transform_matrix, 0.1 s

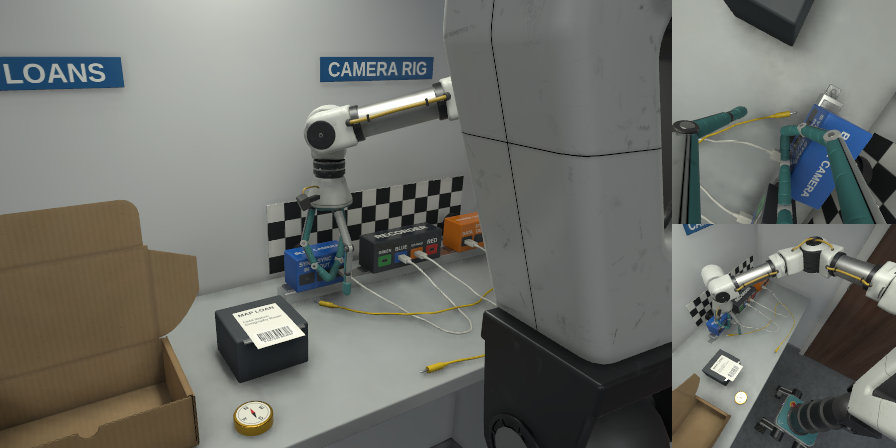R 632 -100 61, -3 0 -100, 100 1 -3, 41, tips 0 -69 199, 4 -2 198, -5 4 200. Base. Camera -178 280 481, 85 -41 -33, -43 -90 1
matrix: -0.012 1.000 -0.026 0.632 1.000 0.012 0.000 -0.100 0.000 -0.026 -1.000 0.061; gripper: 0.041; thumb: 0.000 -0.069 0.199; index: 0.004 -0.002 0.198; middle: -0.005 0.004 0.200
base: 0.000 0.000 0.000

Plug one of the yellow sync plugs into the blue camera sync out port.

matrix: -0.004 1.000 -0.029 0.639 1.000 0.004 0.001 -0.100 0.001 -0.029 -1.000 0.062; gripper: 0.057; index: 0.011 0.022 0.200; middle: 0.005 0.011 0.198
